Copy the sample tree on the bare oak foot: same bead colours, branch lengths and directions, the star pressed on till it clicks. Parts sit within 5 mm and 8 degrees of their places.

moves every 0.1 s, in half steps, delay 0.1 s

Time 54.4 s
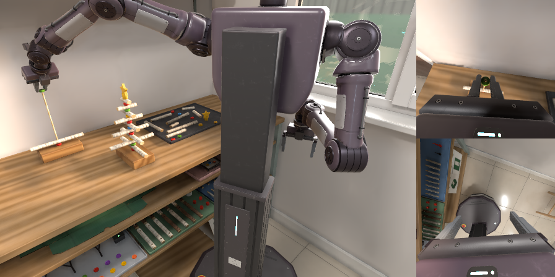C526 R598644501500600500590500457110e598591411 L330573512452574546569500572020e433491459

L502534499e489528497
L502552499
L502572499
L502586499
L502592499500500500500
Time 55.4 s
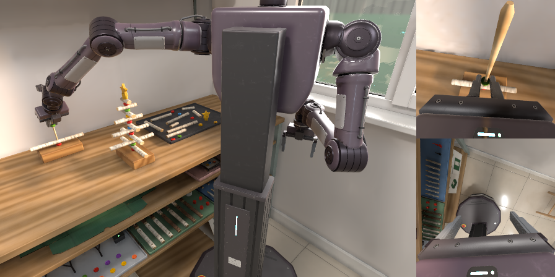C526 R598644501500600500590500457110e598591411 L330616512452574547569499572020e426521463

L502566499e505576505
L504542499e505552505
L503522497e504530505
L501510498e503520503
L502502499
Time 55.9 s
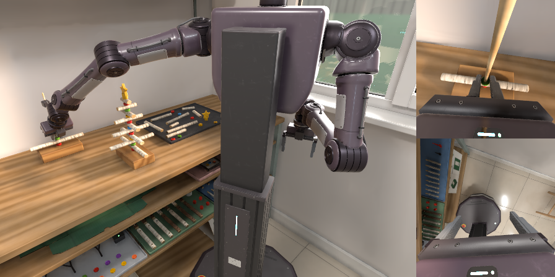C526 R598644501500600500590500457110e598591411 L330627512452574546569500572020e427534463

hold
hold
L501498498500500500512
hold
hold
hold
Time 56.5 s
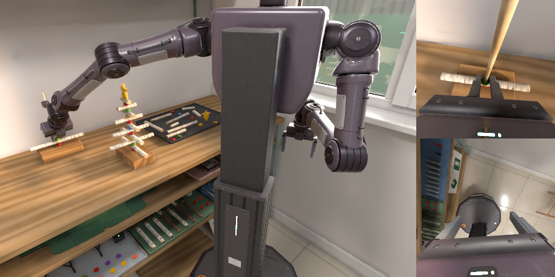C526 R598644501500600500590500457110e598592411 L330628512452575546569500572020e427534463

hold
hold
L505496496
L517484487
L529468477
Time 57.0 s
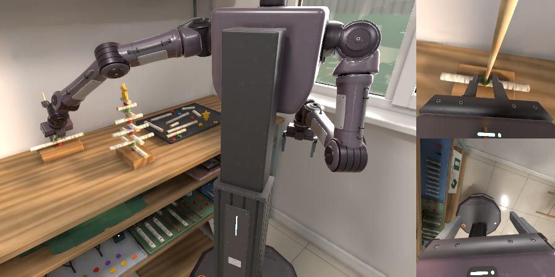C526 R598644501500600500590500457110e598592411 L331627512452575546569500572032e427532461

L534440482
L538420495
L549414517499508498500
L559420537499516498500
L569442547498526499500e507418510
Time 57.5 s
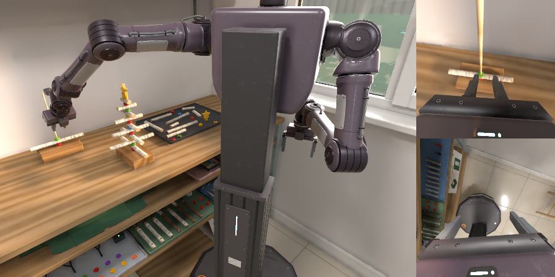C526 R598644501500600500590500457110e598592411 L341609511454575548572500570032e431511450

L576460549497534497500e502416535
L578470548497538497500e501430541
L578470548497538497500e504438543
L580468546497538497500e507440548
L580470546497538497500e509448545
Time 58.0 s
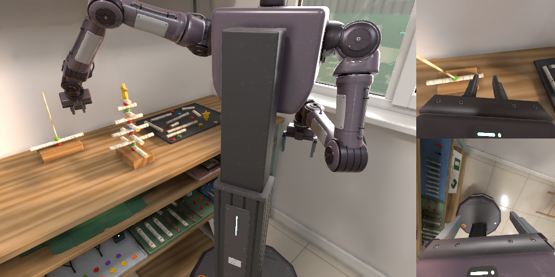C526 R598644501500600500590500457110e598592411 L360600524470577556589500546032e432494458

L582476545496538499500
L579482544496538499500
L579488544498538499500
L579494542496538499500
L580498541496538499500
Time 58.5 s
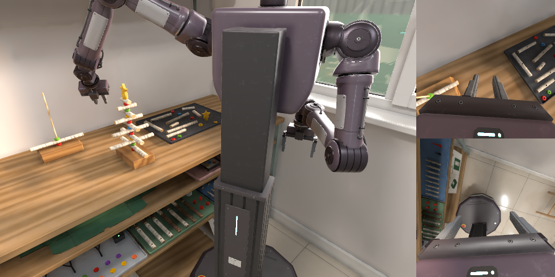C526 R598644501500600500590500457110e598592411 L384594537495580560600500509032e435482470

L582502541496538499500
L582504539496536501500
L582504539496536501500
L583504537496538499500
L583504537496538501500
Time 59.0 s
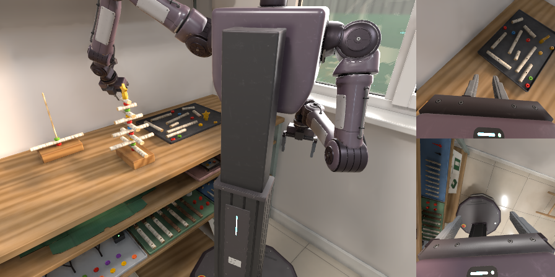C526 R598644501500600500590500457110e598592411 L406595549515583554596500473032e436478480

L583510537496538501500
L585518534496536501500
L584528532497536503500e493514541
L586538532497536503500
L585552528497536503500
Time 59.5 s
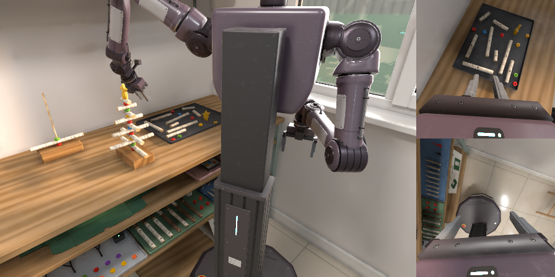C526 R598644501500600500590500457110e598592411 L427600558529585544583500444032e436478489

L581564523497532503500
L572574519499520502500
L566580514500510500500
L559584508
L551582504
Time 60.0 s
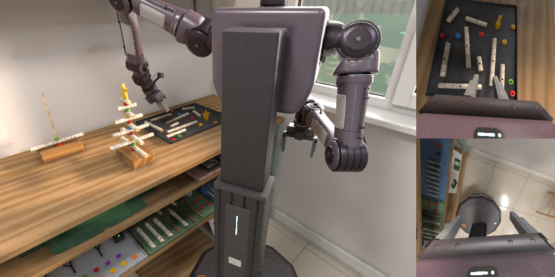C526 R598644501500600500590500457110e598592411 L448618565537587534567500426032e432491503

L540568501
L527550499
L515530496
L507516496
hold
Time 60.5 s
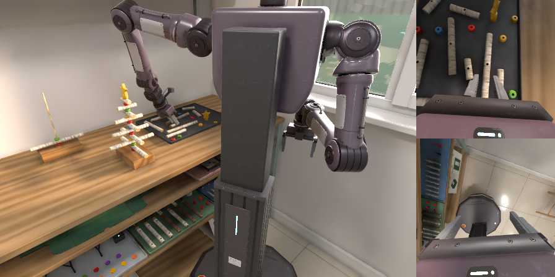C526 R598644501500600500590500457110e598591411 L457636566537586534567500426032e429506511

L501500498
hold
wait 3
L499496496
hold
L501498496
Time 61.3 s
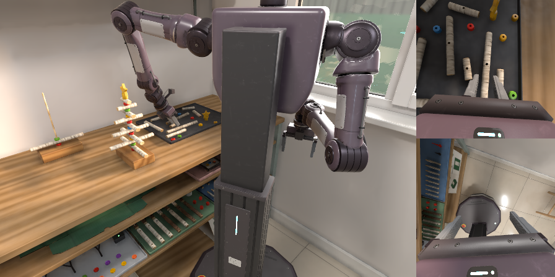C526 R598644501500600500590500457110e598592411 L457636566537586534567500426032e429506511

hold
hold
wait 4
L501512498
L501526498
L501530498
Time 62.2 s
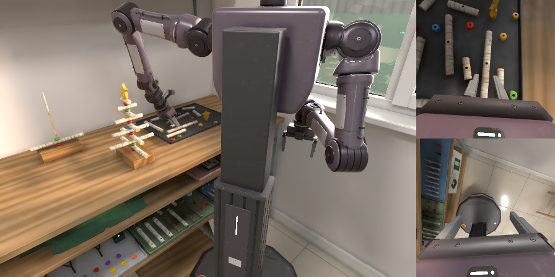C526 R598644501500600500590500457110e598592411 L458639565537587534567500426032e429509512

L499524498
L501516498
L501508498
hold
hold
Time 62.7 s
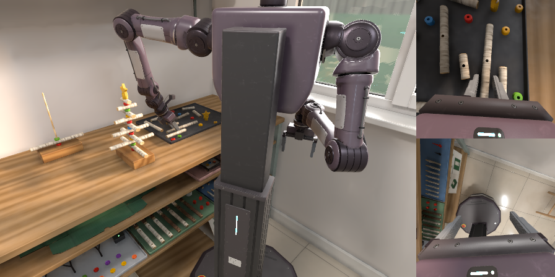C526 R598644501500600500590500457110e598592411 L457644565537586534567500426032e429512513

L501498498
hold
L501498498501500502469
hold
hold
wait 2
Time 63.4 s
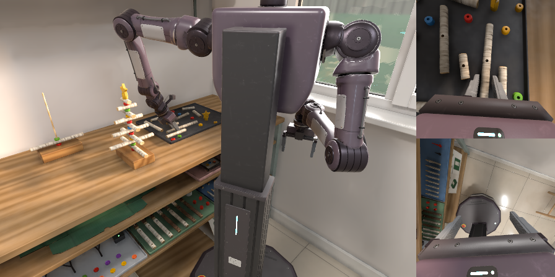C526 R598644501500600500590500457110e598592411 L458644565537587534567500426020e429512513

hold
L499494498
L499476498
L497452497
L488426493
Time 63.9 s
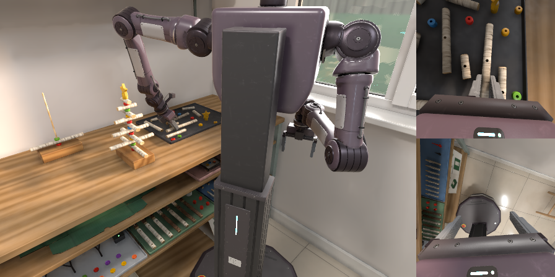C526 R598644501500600500590500457110e598592411 L457639565536587534567501426019e429508512

L474408491e504426463
L463402488499496498500e508424454
L454404484499488498500
L445408482500480500500
L439412482500476500500
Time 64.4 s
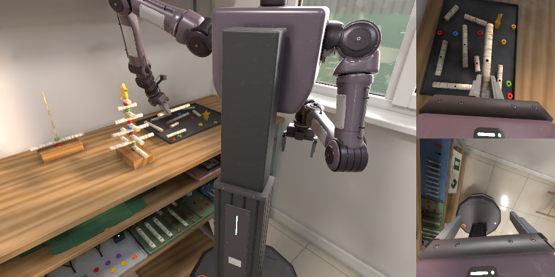C526 R598644501500600500590500457110e598591411 L446613562533587537574500432019e433486499

L433418477500472500500
L426424473502470499500
L419432471502468499500
L414436468500466500500
L411442465500464500500
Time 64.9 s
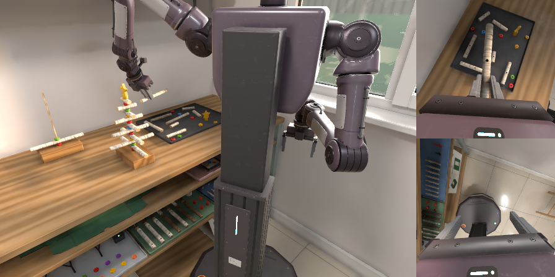C526 R598644501500600500590500457110e598591411 L425594555521587545590500457019e440472485

L409448464500462500500
L409456464500462500500
L408462462500464500500
L407466458500464500500
L409470457500462500500
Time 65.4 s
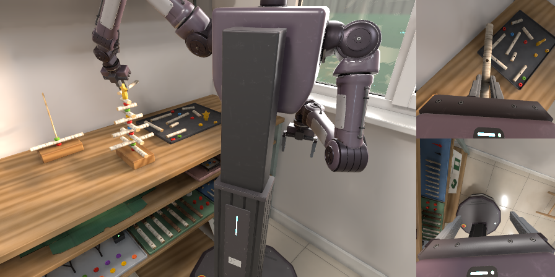C526 R598644501500600500590500457110e598592411 L399582545505587550600500491019e443470475

L411474457500462500500
L410476455501464502500
L412478452501464502500
L413480450500462500500
L412484448500462500500
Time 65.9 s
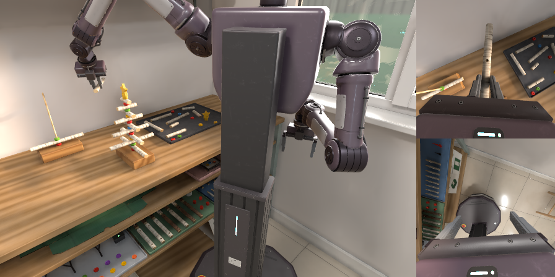C526 R598644501500600500590500457110e598591411 L374576533487587548596499526019e442472470

L414486446501462502500
L417486443501462502500
L422486439500464500500
L427486435500464500500
L436486435501466502500
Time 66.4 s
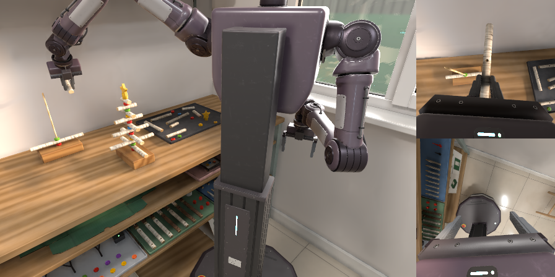C526 R598644501500600500590500457110e598591411 L351573517472587541581499558019e439477467

L450486441499476502500
L466486454498486501500
L481490470
L493494483
L500498492
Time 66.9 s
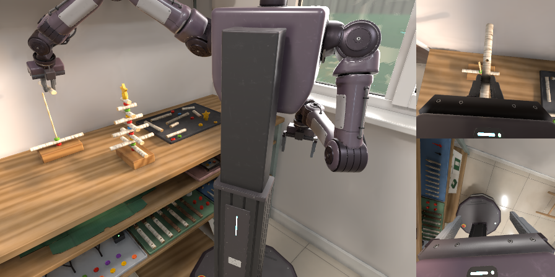C526 R598644501500600500590500457110e598591411 L342570507466587536573500568019e438479466

hold
hold
hold
hold
hold
L502498501
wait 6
L494498493
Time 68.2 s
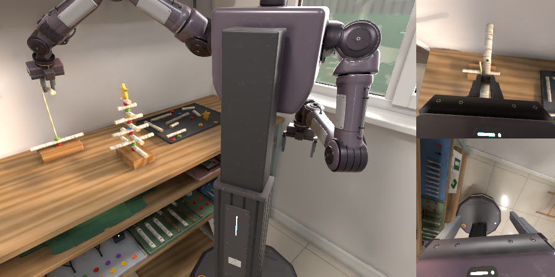C526 R598644501500600500590500457110e598591411 L342571506466587536573500568019e438479466

L486498487
L484502486
L487506489
L494510493
L499510498
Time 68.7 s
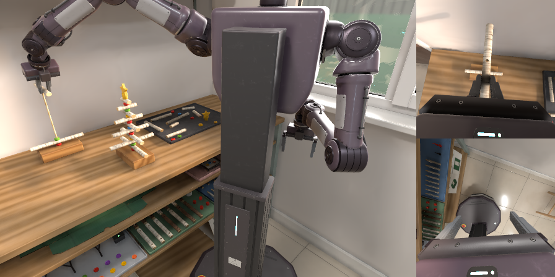C526 R598644501500600500590500457110e598591411 L339572504466587536573500568019e436482466

hold
hold
hold
L504504499
L502516499
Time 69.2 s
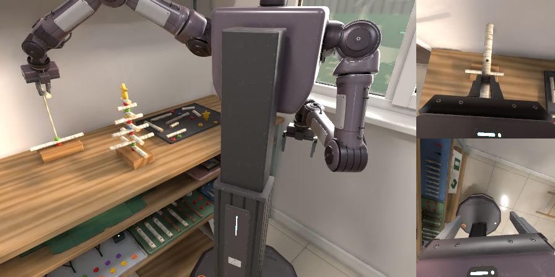C526 R598644501500600500590500457110e598591411 L338573504466587536573500568019e435483466

L502534499502500499500
L502552499
L502570499
L502582499
L502584499
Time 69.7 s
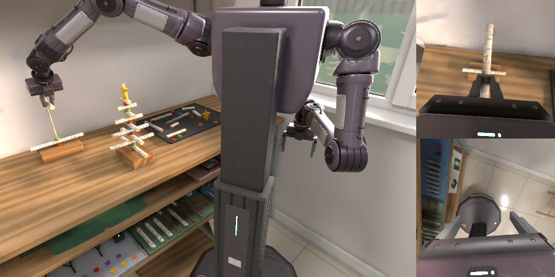C526 R598644501500600500590500457110e598591411 L338590504467587537573499568019e430492466

L502584499
L504584499
L503584497
L501584498e486572502
L502580499e490580493
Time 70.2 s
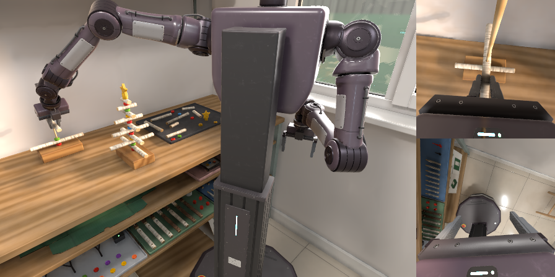C526 R598644501500600500590500457110e598592411 L338614504467587537573499568019e425509466

L502562501e495568491
L504540499e498546494
L503522497e499530498
L503512497e499520498
Le498510501
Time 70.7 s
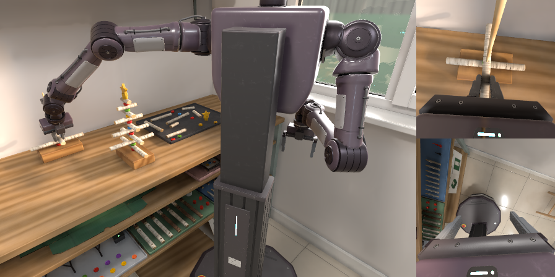C526 R598644501500600500590500457110e598592411 L338625504466587537573499568019e425521464

hold
hold
hold
L502498499500500500513
hold
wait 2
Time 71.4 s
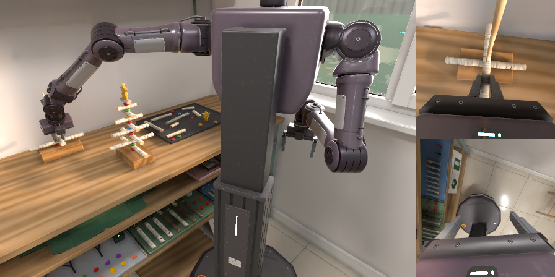C526 R598644501500600500590500457110e598592411 L338625504467587537573499568019e425521464

hold
hold
L503494497
L515484485
L526470476
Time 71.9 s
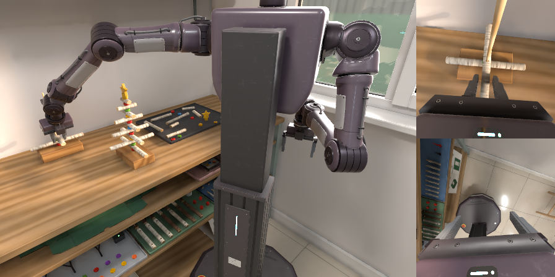C526 R598644501500600500590500457110e598592411 L339624503467587537573499568032e425519463

L534444480
L538422493
L545416520502510501500
L554420545503524503500e522434483
L563430559503532503500e521442492
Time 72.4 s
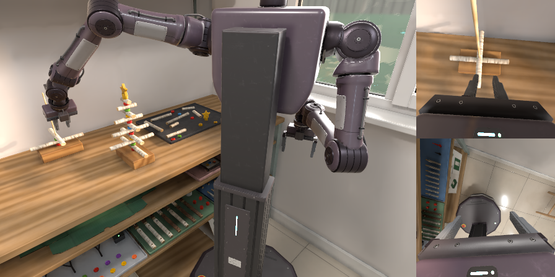C526 R598644501500600500590500457110e598592411 L351605505468586540579500562032e431499455

L568440564505534503500e517438516
L574452568507534502500e515434537
L578460569505534503500e513438552
L582468570504534501500e513446561
L585476571506534500500e511454568
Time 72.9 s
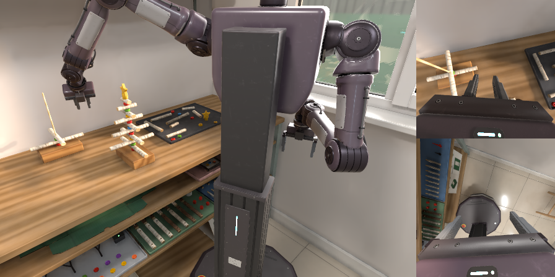C526 R598644501500600500590500457110e598591411 L368593522479583551593501537032e435484462

L587484571506532500500e510462572
L588490566506532500500e510472572
L590496566506532500500e507482554
L590502566506530500500
L588506562504528501500
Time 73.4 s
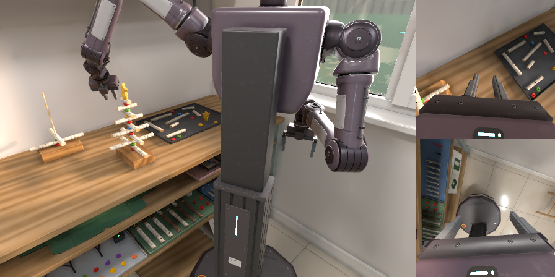C526 R598644501500600500590500457110e598591411 L395591543497580560600500505032e439474482

L590510560504528499500
L591516557506528498500
L591522557506526498500
L590526553504526499500
L591528551504524499500
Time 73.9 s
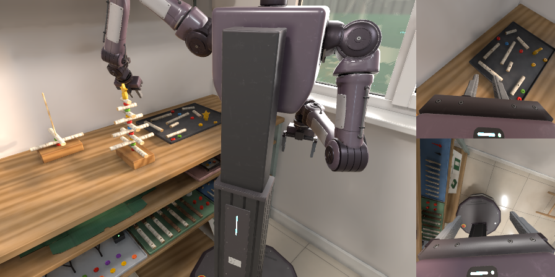C526 R598644501500600500590500457110e598591411 L420596559514578561598500479032e437476489

L590530547504522501500
L592534545504522499500
L591538541504522499500
L590542539504522499500
L591544536504520499500
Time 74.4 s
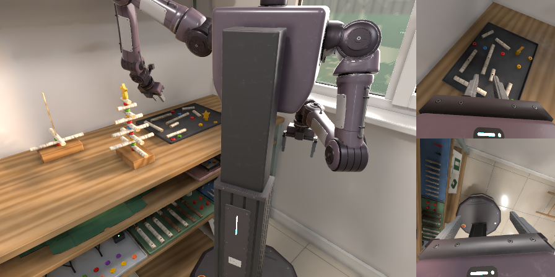C526 R598644501500600500590500457110e598591411 L442606571526576560592500460032e434483497

L592546532504518499500
L591548526502516499500
L590550522502512499500
L588554518502508499500
L587556513
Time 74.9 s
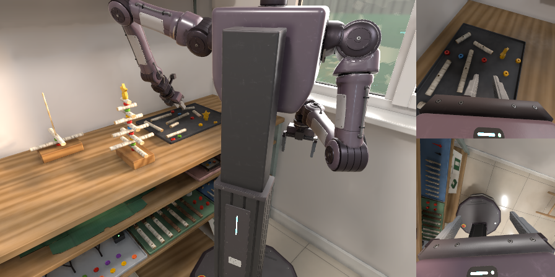C526 R598644501500600500590500457110e598591411 L469621580536574557585500447032e430502509

L585554507
L580552502
L564544498
L546530495
L529518494
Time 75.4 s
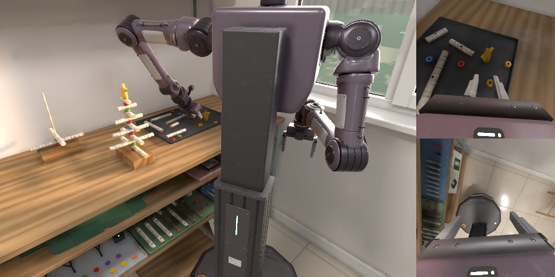C526 R598644501500600500590500457110e598591411 L488635582536574557584500446032e430520516

L515508494
L505502496
hold
hold
hold
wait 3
